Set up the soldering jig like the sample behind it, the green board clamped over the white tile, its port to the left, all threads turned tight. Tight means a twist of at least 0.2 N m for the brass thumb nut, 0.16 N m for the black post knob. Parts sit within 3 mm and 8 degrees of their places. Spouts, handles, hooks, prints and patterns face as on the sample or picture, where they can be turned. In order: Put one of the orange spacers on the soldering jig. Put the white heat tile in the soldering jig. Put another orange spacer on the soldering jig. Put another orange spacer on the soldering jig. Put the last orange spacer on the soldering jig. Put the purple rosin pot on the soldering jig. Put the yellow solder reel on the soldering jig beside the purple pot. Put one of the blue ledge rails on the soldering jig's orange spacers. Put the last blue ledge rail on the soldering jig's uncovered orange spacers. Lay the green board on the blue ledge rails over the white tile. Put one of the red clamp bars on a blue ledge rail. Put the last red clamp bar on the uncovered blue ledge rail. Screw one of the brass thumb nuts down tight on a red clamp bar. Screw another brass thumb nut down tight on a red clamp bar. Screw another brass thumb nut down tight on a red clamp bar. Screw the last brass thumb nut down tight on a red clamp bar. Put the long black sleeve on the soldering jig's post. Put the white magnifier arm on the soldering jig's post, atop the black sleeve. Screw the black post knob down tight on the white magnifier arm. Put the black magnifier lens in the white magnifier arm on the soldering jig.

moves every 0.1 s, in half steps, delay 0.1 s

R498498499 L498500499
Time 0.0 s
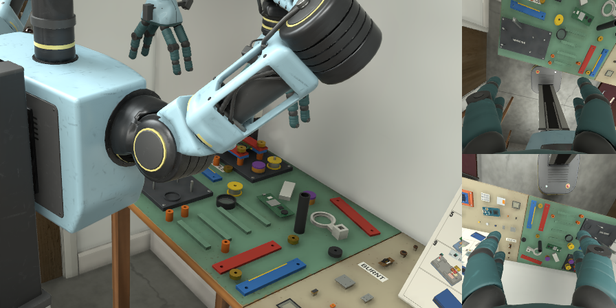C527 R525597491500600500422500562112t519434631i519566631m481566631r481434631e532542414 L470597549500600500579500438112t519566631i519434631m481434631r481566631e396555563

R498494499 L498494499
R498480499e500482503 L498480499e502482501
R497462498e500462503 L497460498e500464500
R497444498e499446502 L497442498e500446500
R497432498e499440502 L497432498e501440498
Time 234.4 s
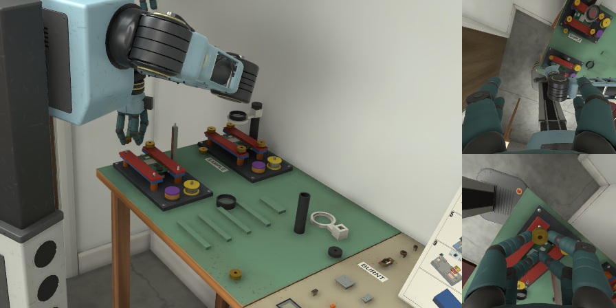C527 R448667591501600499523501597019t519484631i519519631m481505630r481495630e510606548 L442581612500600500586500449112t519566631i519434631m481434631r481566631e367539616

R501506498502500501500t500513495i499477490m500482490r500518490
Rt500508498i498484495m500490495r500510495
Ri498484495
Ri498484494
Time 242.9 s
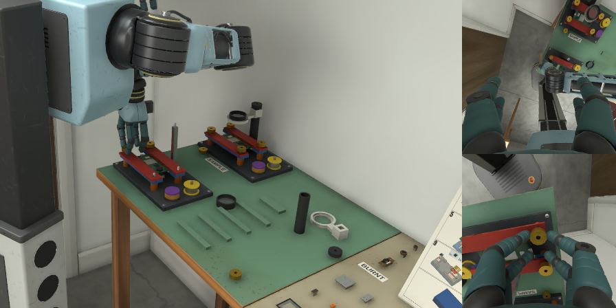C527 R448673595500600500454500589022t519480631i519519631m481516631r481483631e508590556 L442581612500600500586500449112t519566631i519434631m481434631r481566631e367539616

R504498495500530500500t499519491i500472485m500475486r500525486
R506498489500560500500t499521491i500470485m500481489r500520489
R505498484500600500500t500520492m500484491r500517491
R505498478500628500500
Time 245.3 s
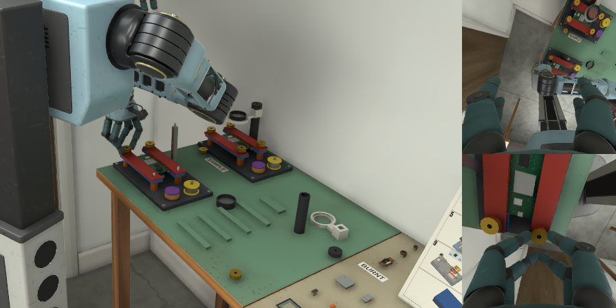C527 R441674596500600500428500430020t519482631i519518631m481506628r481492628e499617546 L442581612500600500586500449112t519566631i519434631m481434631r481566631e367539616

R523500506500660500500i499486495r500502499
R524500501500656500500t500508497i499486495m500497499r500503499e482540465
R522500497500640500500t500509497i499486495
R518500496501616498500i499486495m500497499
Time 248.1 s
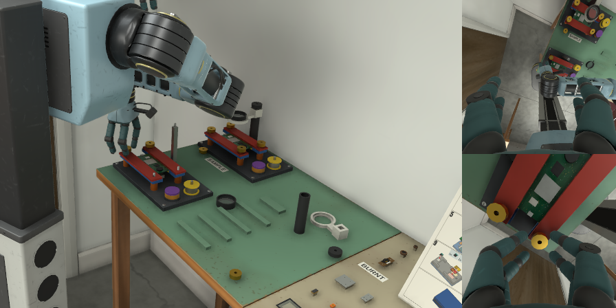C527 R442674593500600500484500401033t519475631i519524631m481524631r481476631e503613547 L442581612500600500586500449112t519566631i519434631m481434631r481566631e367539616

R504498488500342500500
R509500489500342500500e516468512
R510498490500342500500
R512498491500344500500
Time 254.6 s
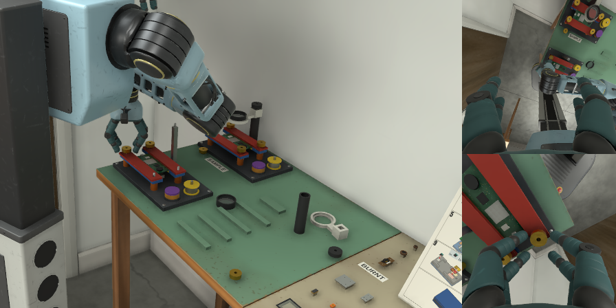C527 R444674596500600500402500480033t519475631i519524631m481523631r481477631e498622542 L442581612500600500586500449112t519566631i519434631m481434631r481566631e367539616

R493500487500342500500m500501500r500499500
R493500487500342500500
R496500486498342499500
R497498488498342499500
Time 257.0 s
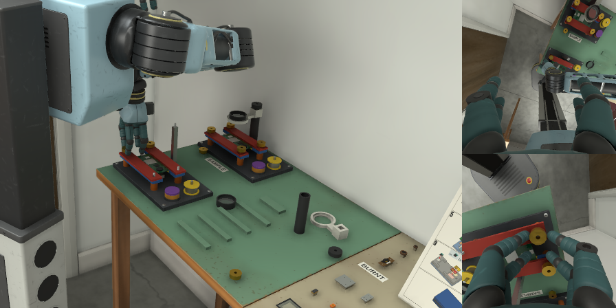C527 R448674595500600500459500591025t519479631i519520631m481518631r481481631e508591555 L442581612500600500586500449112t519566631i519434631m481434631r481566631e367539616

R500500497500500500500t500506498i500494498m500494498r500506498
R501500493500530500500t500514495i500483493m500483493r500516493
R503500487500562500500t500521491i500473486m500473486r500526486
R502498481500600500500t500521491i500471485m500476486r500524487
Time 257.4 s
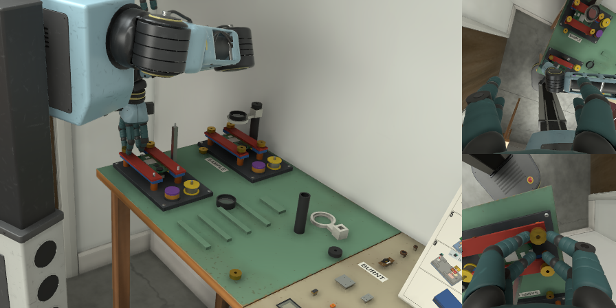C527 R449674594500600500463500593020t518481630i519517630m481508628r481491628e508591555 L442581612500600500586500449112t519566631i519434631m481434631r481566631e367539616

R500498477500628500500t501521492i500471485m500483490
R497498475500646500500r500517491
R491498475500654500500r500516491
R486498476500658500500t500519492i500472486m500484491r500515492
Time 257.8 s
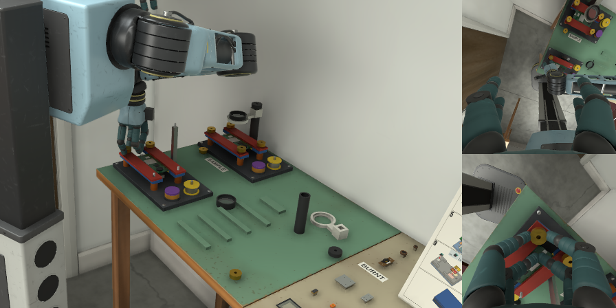C527 R449674591500600500529500596018t519482630i519517630m481505626r481494626e510593554 L442581612500600500586500449112t519566631i519434631m481434631r481566631e367539616

R481498480500658500500t500518492i500474487m500486492r500514492e498538486
R478498485500658500500t500517493i500475488m500487493r500513493
R476498489500658500500t500516494i500476489m500488494r500511494
R474498495500660500500i500477490m500489495r500511495
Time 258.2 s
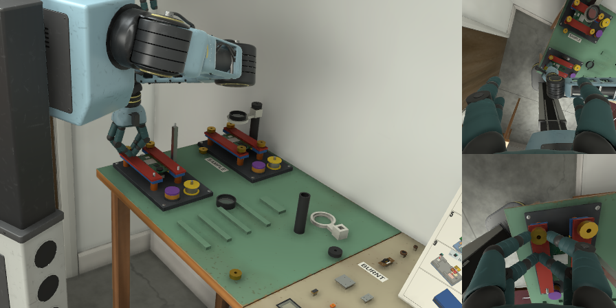C527 R446674588500600500591500541019t518483630i519517630m481505626r481494626e510598552 L442581612500600500586500449112t519566631i519434631m481434631r481566631e367539616

R474500500500660500500t500515495r500510495
R475500506500660500500t500514495i500478490m500490495
R477500510500658500500t500513495i500478491m500491495r500509496
R480500515501658498500t501512496i500480492m500492496r500507497
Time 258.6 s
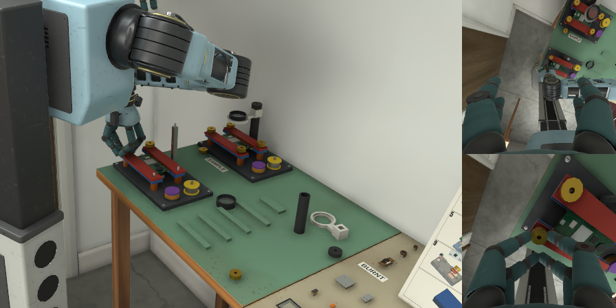C527 R442674588500600499590500456019t518483630i519518631m481505627r481494627e507605550 L442581612500600500586500449112t519566631i519434631m481434631r481566631e367539616

R484500518501658498500t501511496i500481492m500494496r500506497
R488500521501660498500t501510496i500482492m500495497r500506497
R493500522502660501500t500510497i500483493m500495498r500505498e473542486
R499500524502660501500t500509497m500495498e475540483
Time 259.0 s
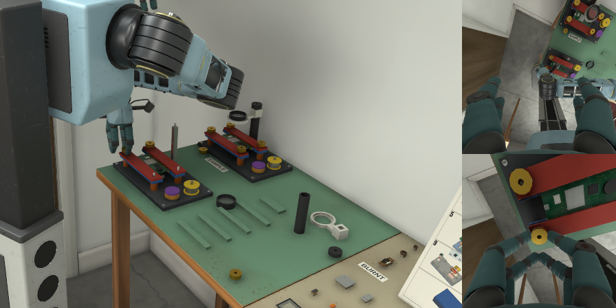C527 R440674591500600499525499403019t519483630i519518631m481506627r481494627e503610549 L442581612500600500586500449112t519566631i519434631m481434631r481566631e367539616

R504500524502658501500t500510497i500482493e476540481
R510500520501658498500
R514500518501658498500
R519500515500658500500t500509497i500483494m500495498r500504498
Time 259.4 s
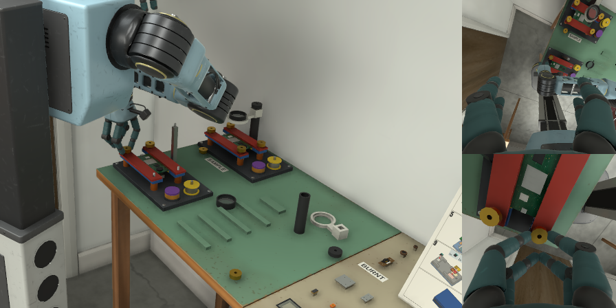C527 R441674595500600500442500418020t519483631i519518631m481506627r481493627e499617546 L442581612500600500586500449112t519566631i519434631m481434631r481566631e367539616

R521500512500658500500t500509497i500484494m500496498
R523500506500658500500i500485495m500497499r500503499
R524500501501656498500t500508497r500502499
R521500496501640498500
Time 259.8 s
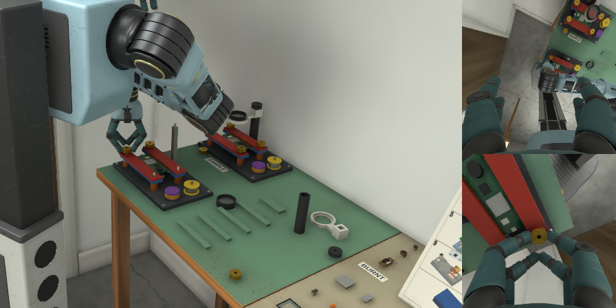C527 R444674597500600499400500491020t519482631i519518631m481506627r481493627e497622543 L442581612500600500586500449112t519566631i519434631m481434631r481566631e367539616

R518500494501616498500
R512500494500578500500t500510497i501485494r500503499
Ri501484494m500496498r500504498
Rt500511496i501484493m500495497r500505497
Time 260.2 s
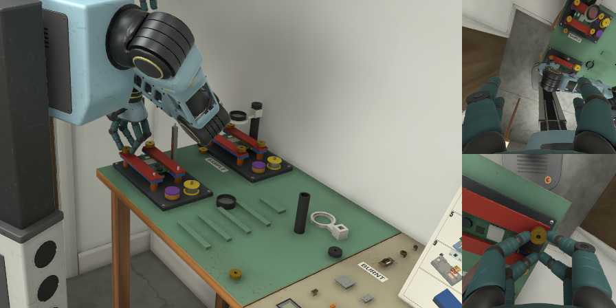C527 R447674597500600499413500549020t519482631i519517631m481506627r481493627e495626538 L442581612500600500586500449112t519566631i519434631m481434631r481566631e367539616

Ri501484494r500505498
Ri501484493
Rt500512496i501483493m500494497r500506498
Rt500509497i501486495m500495498r500505498
Rt500503499i500495498m500498499r500501499
Rt500499500i500501500m500501500r500499500
Rt500497500i500503500m500503500r500496500
R498498499501494498500t500495500i500505500m500505500r500495500
R496496499501470498500t500494500i500507500m500512502r500489502
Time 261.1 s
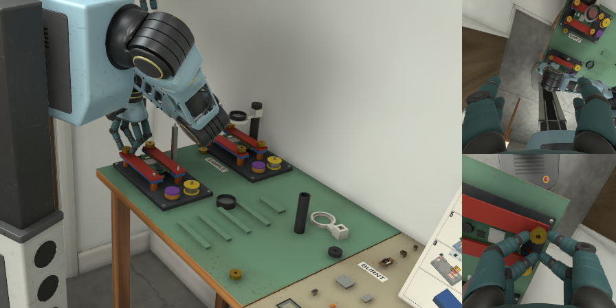C527 R447674597500600499415500552023t519480631i519519631m481507627r481492627e495627538 L442581612500600500586500449112t519566631i519434631m481434631r481566631e367539616

R490494500500440500500t500496500i500504500m500513503r500488503
R485488496500402500500t500499500m500512503r500489503
R482482491500372500500m500508502
R484478485500354500500r500495501
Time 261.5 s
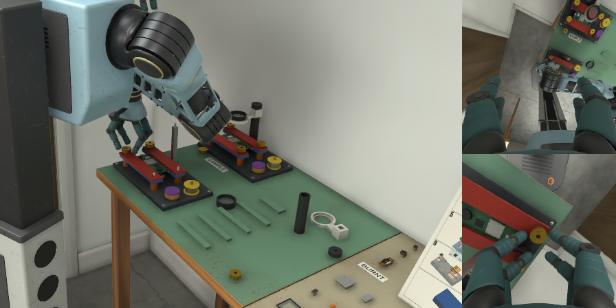C527 R445674597500600500404500529033t519475631i519524631m481519630r481481630e496625540 L442581612500600500586500449112t519566631i519434631m481434631r481566631e367539616

R486480482500346500500t500505500i500496500m500497501r500503501e525464523
R491484483499344502500e524464521
R491490485499342502500i500496500e522464520
R494496488500342500500t500505500i500496500m500496500r500504500
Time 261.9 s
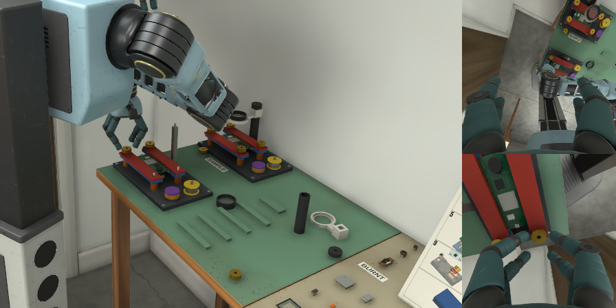C527 R443671595500600500413501450027t519478631i519522631m481520631r481479631e500619544 L442581612500600500586500449112t519566631i519434631m481434631r481566631e367539616

R494498488500342500500i500496500r500503500
R497498488500342500500t500501500i500500501m500499500r500501500
R498498486498342499500t500506498i500491497m500489496r500511496
R503498487500342500500t500501500i500498500m500499500r500501500
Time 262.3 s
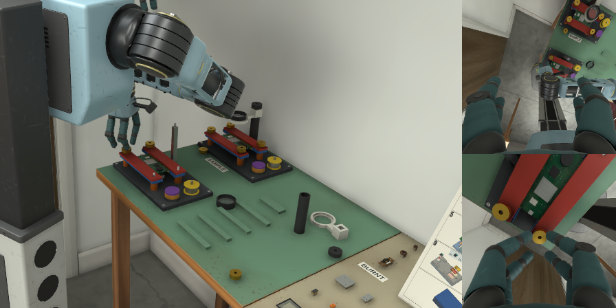C527 R442670593500600500482500402019t519483631i519518631m481517631r481483631e503613547 L442581612500600500586500449112t519566631i519434631m481434631r481566631e367539616

R506498487500342500500t500505498i500491497m500492497r500508497
R507500488500342500500t500498501i500502501m500503501r500497501
R509500489500342500500t500499501m500504501r500497501
R510500490500342500500m500505502r500495502
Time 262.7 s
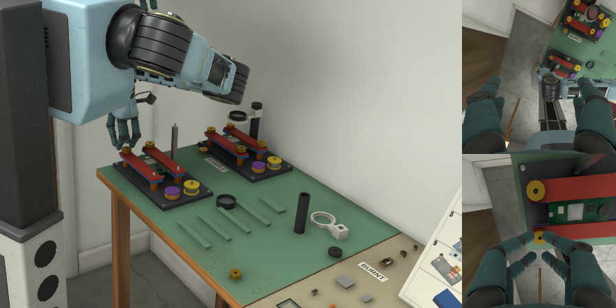C527 R443670591500600500563500422010t519486630i519512629m481511629r481489629e506607550 L442581612500600500586500449112t519566631i519434631m481434631r481566631e367539616

R511498493500342500500i500502501
R512498497500342500500
R513498500500342500500e508470509
R512498501500342500500e505472509
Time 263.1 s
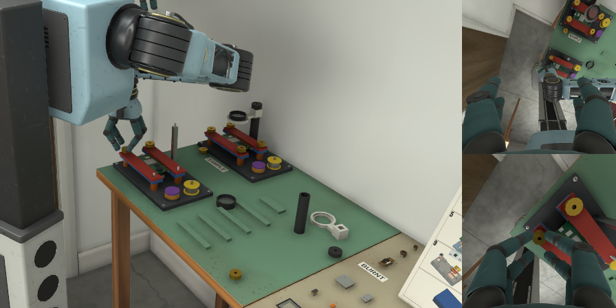C527 R444670591500600500600500498016t519484631i519516631m481516631r481484631e508600552 L442581612500600500586500449112t519566631i519434631m481434631r481566631e367539616

R510500503500342500500e504474508
R512498504500342500500
R513500506500340500500
R515498510500340500500
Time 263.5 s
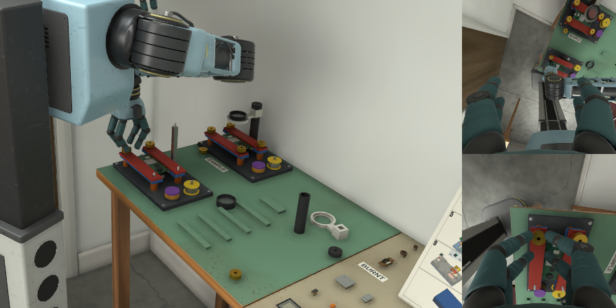C527 R446670591500600500567500574016t519484631i519516631m481516631r481484631e509596553 L442581612500600500586500449112t519566631i519434631m481434631r481566631e367539616

R516498512500344500500
R512498514500360500500
R507500513500384500500
R503506510500424500500
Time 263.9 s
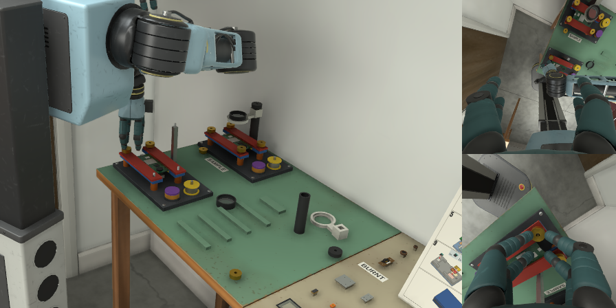C527 R448670593500600500489500599016t519484631i519516631m481516631r481484631e510591554 L442581612500600500586500449112t519566631i519434631m481434631r481566631e367539616

R501510506500458500500
R500512500
R501512498t500505500i500495500m500495500r500505500
hold
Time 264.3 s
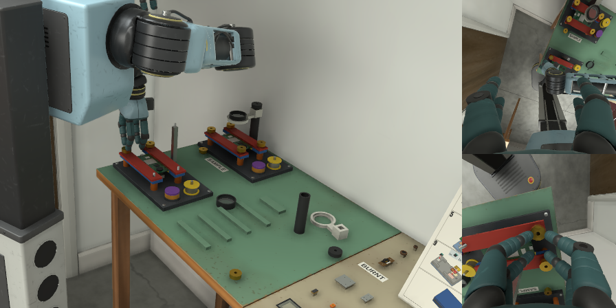C527 R448672595500600500456500590016t519484631i519516631m481516631r481484631e509591555 L442581612500600500586500449112t519566631i519434631m481434631r481566631e367539616

R500506497501502498500i500498500m500495500r500505500
Rt500505500i500501500m500495500r500505500
R500506500501508498500t500506500m500495500r500505500
R501506496501530498500m500495500r500505500
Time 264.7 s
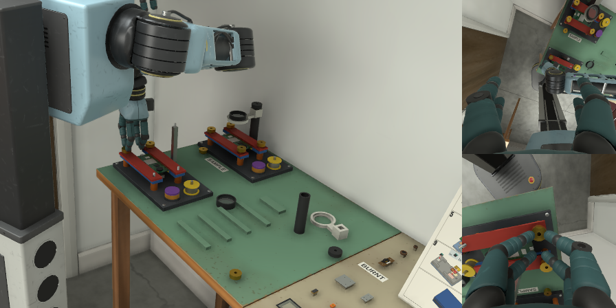C527 R449672594500600499456500590013t519487631i519516632m481511631r481489631e509591555 L442581611500600500586500449112t519566631i519434631m481434631r481566631e367539616

R502508491501560498500t500507500m500495500r500505500
R501508486503596500500t500508499m500496500
R499508482503624500500
R495510481503644500500t500515493i500480492m500482490r500519490
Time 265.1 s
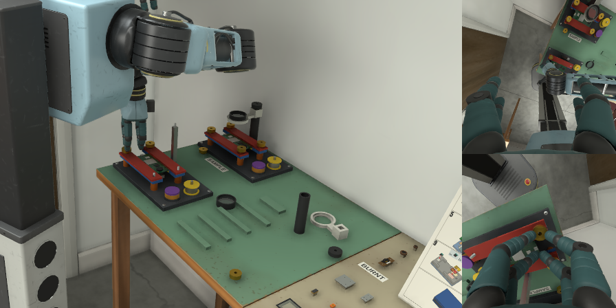C527 R449671593500600499479501598012t518489633i519517632m481507632r481493632e510591554 L442581611500600500586500449112t519566631i519434631m481434631r481566631e367539616

R492510481501652498500t501525485i500464479m500466476r500534476
R488510483501656498500t501532478i500457467m500458462r500542462
R485508483500656500500t501532478m500459463
R481508488500656500500r500541463e491542488
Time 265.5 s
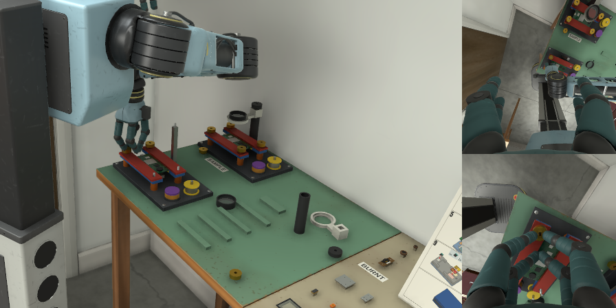C527 R448672590500600500554500584007t518490632i519513631m481505631r481495631e511595552 L442581611500600500586500449112t519566631i519434631m481434631r481566631e367539616

R479508491500656500500e486546489
R478508495498656499500
R477508500498656499500
R478508505500656500500
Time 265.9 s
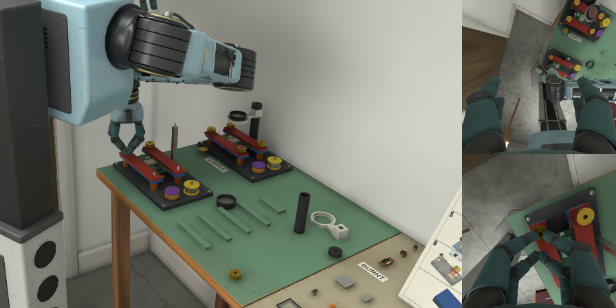C527 R445672588500600500599500517007t518490632i519513631m481504631r481495631e510601550 L442581611500600500586500449112t519566631i519434631m481434631r481566631e367539616

R480508510500656500500
R483508512499656502500
R485508516499656502500
R488508519499656502500
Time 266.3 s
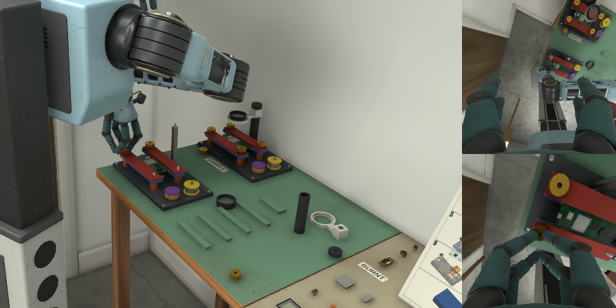C527 R441672589501600500578500438007t518491631i519514631m481504631r481495631e506607550 L442581612500600500586500449112t519566631i519434631m481434631r481566631e367539616

R492508519502656501500
R497508520502656501500e474544482
R502508520502656501500
R507508521500656503500
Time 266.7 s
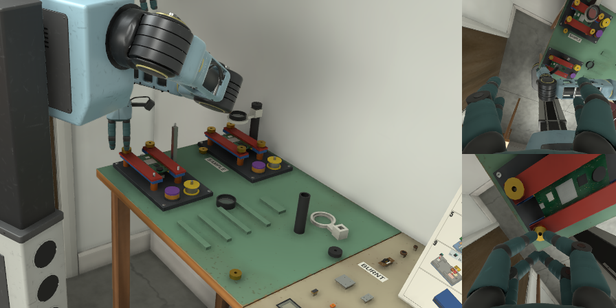C527 R440672593501600500506500400007t518491631i519513631m481504631r481495631e501613548 L442581612500600500586500449112t519566631i519434631m481434631r481566631e367539616

R511508519500656503500
R513508516502656501500
R516508512502654501500
R517508508502638501500
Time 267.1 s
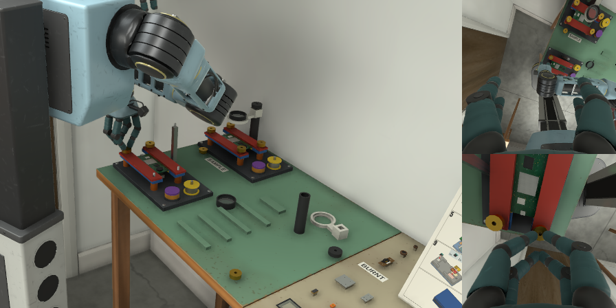C527 R441672596500600499430500428007t518491631i519513631m481504631r481495631e498618545 L442581612500600500586500449112t519566631i519434631m481434631r481566631e367539616

R515508504502616501500
R509508502502578501500
hold
hold
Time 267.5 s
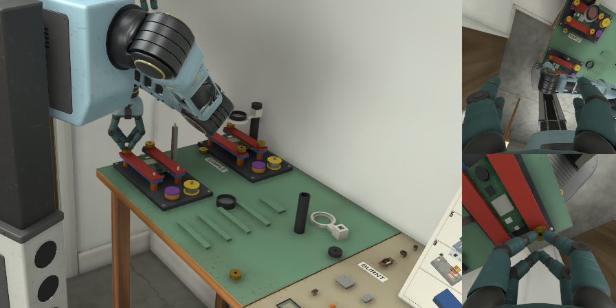C527 R444672597500600499401500485007t518490631i519513631m481504631r481495631e496622542 L442581611500600500586500449112t519566631i519434631m481434631r481566631e367539616

hold
hold
hold
R500508500503522500500
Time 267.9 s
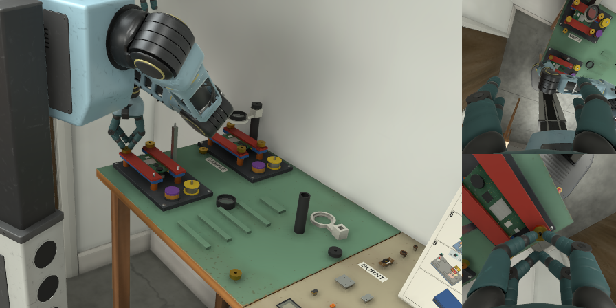C527 R444672597500600499400500492007t518490631i519513631m481504631r481495631e496623542 L442581611500600500586500449112t519566631i519434631m481434631r481566631e367539616

R503508500503542500500
R506508499503558500500
R506508499502560501500
R503508500502546501500
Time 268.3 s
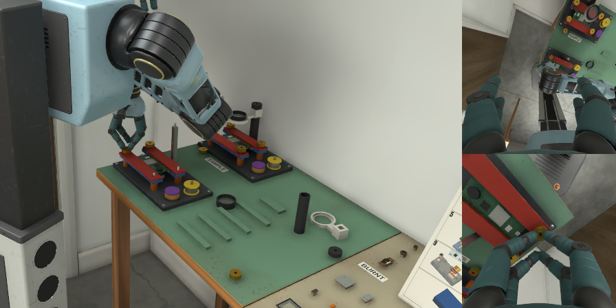C527 R445672597500600500401500511007t518490631i519513631m481504631r481495631e496624541 L442581611500600500586500449112t519566631i519434631m481434631r481566631e367539616

hold
hold
hold
hold
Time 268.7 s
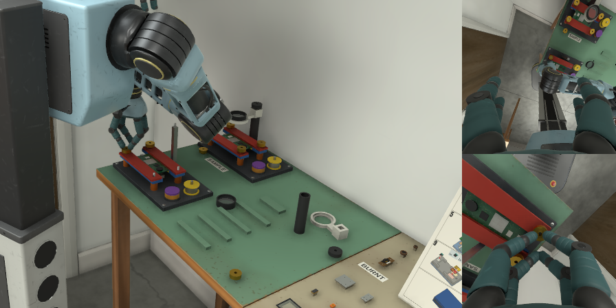C527 R446672597500600499403500524007t518490631i519513631m481504631r481495631e495625540 L442581611500600500586500449112t519566631i519434631m481434631r481566631e367539616

hold
Rt501529481i500460472m500463469r500537469
Rt501515491i500476487m500480486r500520486
Rt501497498i500497498m500505498r500495498
R499508502501506498500t501491499i500507500m500515500r500485500
Rt501490500i500509501
Rt501490501i500511502
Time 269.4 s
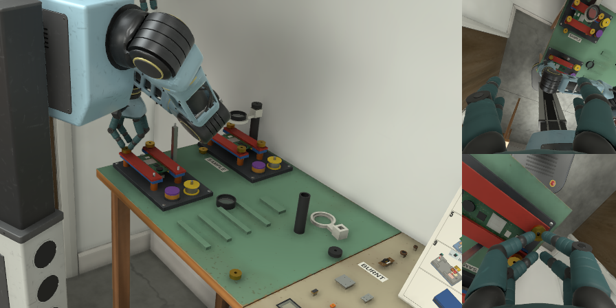C527 R445672597500600499403500526009t518487629i519512629m481511630r481488630e495625540 L442581612500600500586500449112t519566631i519434631m481434631r481566631e367540616

Rt501490502i500510503
R502504497i500502501
Rt500497501i500499500
Rt499502500
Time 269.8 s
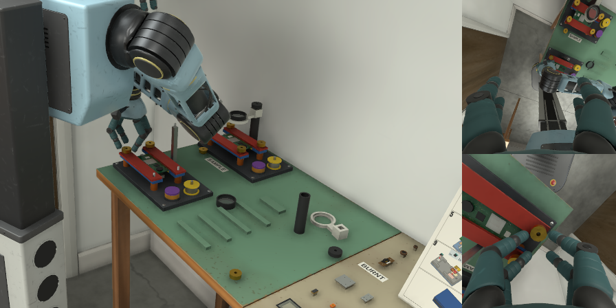C527 R446673597500600500404501527029t519477631i519522631m481519631r481480631e495625540 L442581612500600500586500449112t519566631i519434631m481434631r481566631e367539616

Rt499504500
hold
hold
hold
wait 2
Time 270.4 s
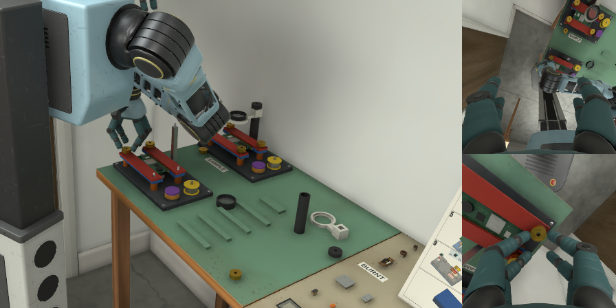C527 R446673597500600500404500527024t518480631i519520631m481520631r481480631e495625540 L442581612500600500586500449112t519566631i519434631m481434631r481566631e367539616

R500482497500498500500t500495500i500504500m500505500r500495500
R504466495500494500500t500494500
R518444484502482501500t500495500i500504500
R536432470502468501500t500499500e558470500
R560424456500450500500e589454494
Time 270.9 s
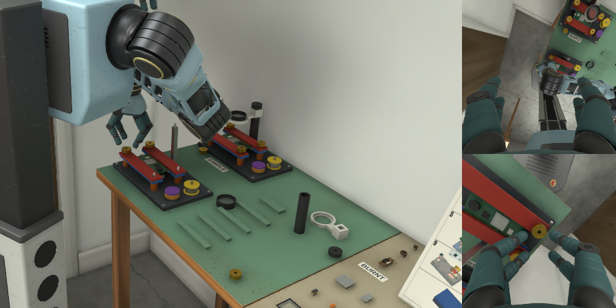C527 R446669597500600500403500524033t518475631i519523631m481524631r481476631e496625540 L442581612500600500586500449112t519566631i519434631m481434631r481566631e367539616

R581422446500436500500e614428491
R593424446498426499500e625408484
R600424451498418499500e616408472
R603424464497414500500e598414466
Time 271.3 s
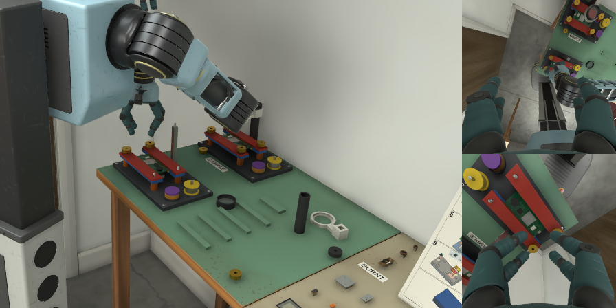C527 R457657590500600501400500494033t518475631i519524631m481524631r481475631e512616538 L442581612500600500586500449112t519566631i519434631m481434631r481566631e367539616

R603426477497410500500e579428461
R601428495498408499500
R596432514498406499500
R590442538498406499500
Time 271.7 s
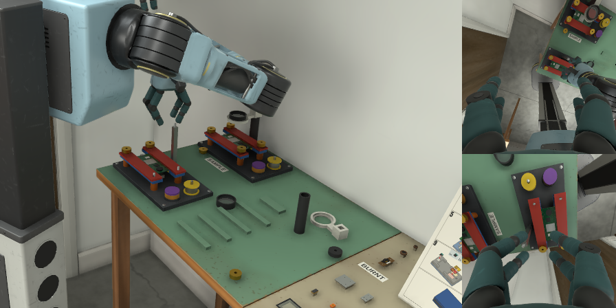C527 R473645586499600501414500448033t518475631i519524631m481525631r481475631e527603532 L442581612500600500586500449112t519566631i519434631m481434631r481566631e367539616

R582454557498406499500
R569478577500408497500
R555500592501408498500
R538528597501408498500
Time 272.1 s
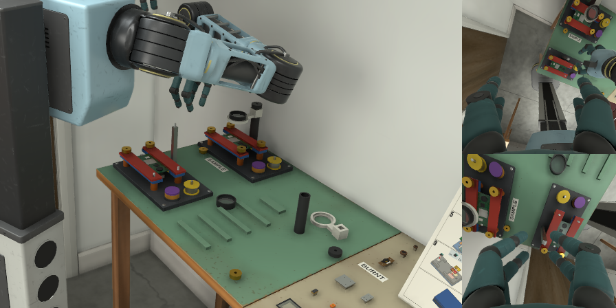C527 R487638594499600499451499413033t518475631i519524631m481525631r481475631e530595532 L442581612500600500586500449112t519566631i519434631m481434631r481566631e367539616

R527550595501406498500
R515574588503406500500
R509592579503408500500
R504608567504410498500
